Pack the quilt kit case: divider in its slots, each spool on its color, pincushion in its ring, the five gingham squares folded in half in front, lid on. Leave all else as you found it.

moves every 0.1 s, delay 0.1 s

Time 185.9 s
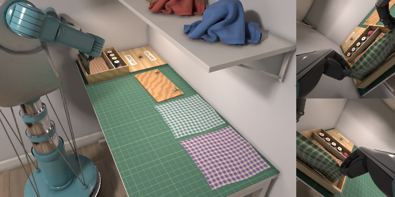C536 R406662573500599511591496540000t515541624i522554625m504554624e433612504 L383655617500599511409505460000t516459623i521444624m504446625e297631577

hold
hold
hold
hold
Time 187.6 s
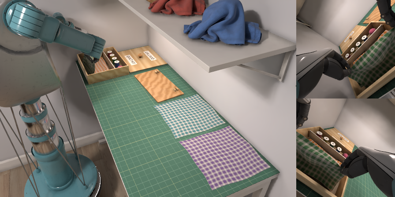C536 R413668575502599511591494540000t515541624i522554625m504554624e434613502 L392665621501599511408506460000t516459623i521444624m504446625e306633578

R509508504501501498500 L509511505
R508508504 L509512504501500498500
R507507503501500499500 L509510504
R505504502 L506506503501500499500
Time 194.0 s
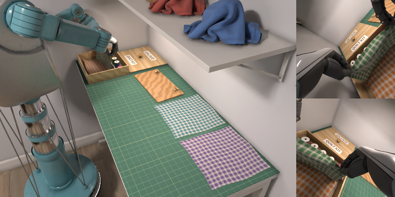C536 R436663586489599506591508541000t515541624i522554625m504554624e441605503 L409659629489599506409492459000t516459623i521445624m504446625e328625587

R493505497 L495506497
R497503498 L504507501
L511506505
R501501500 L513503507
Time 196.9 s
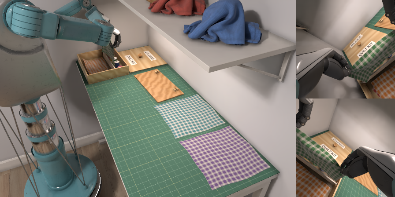C536 R443651589488599505591508541000t515541624i522554625m504554624e445598505 L424648636488599506409492459000t516459623i521445624m504446625e347612591

R503509502 L504509502
R501507500 L500507501
hold
hold
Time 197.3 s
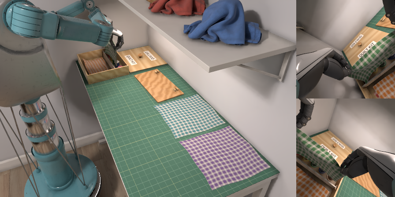C536 R445654590488599506591508541000t515541624i522554625m504554624e444599505 L426651637489599506409492459000t516459623i521445624m504446625e348612591

hold
hold
hold
hold
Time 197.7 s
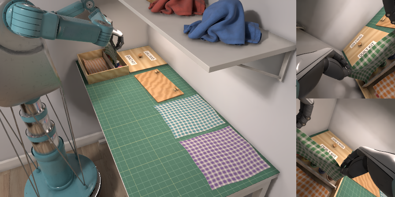C536 R445654590489599506591508541000t515541624i522554625m504554624e444599505 L426651637489599506409492459000t516459623i521445624m504446625e347612591

hold
hold
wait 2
R499500499 L499500499
R495501497 L495500497
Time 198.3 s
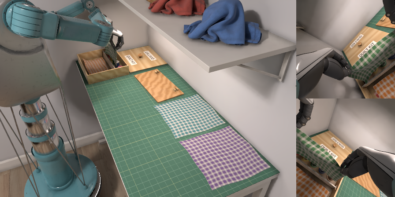C536 R445654590489599506591508541000t515541624i522554625m504554624e444599505 L426651637489599506409492459000t516459623i521445624m504446625e347612591

R491501495 L490501495
R488502494 L486501493
R487502494 L485502492
R486502494 L485501492
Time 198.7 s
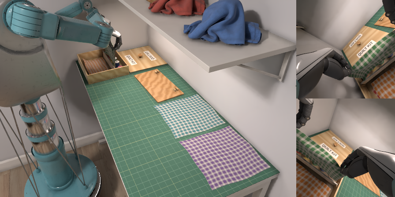C536 R441655588489599506591508541000t515541624i522554625m504554624e444601504 L422651635489599506409492459000t516459623i521445624m504446625e342616590

R486501494 L485501492499500500500
R487502493 L485502492
R488503494 L485504493
R489506494e499503499 L488507494
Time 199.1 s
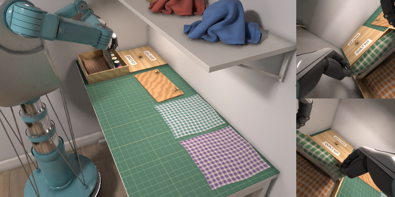C536 R435655585489599506591508541000t515541624i522554625m504554624e443603503 L415652632489599506409492459000t516459623i521445624m504446625e335621589

R488509495e498503500 L489510495
R490510495 L491512495
R492509496 L492511496
R495506498 L496507498
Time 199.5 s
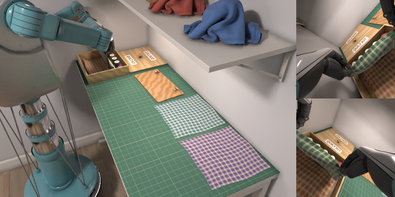C536 R431659583489599506591508541000t515541624i522554625m504554624e442604502 L411656630489599505409492459000t516459623i521445624m504446625e331624588

hold
L500501500
hold
hold
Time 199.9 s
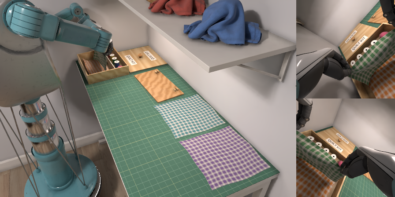C536 R430660583489599506591508541000t515541624i522554625m504554624e442605503 L410658629489599505409492459000t516459623i521445624m504446625e330624587

hold
hold
hold
hold
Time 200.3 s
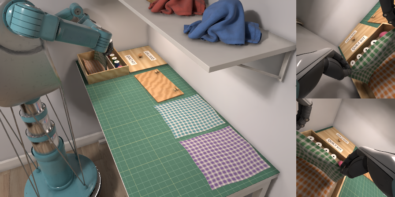C536 R430660583489599506591508541000t515541624i522554625m504554624e442605503 L410658629489599505409492459000t516459623i521445624m504446625e330624587

hold
hold
hold
hold
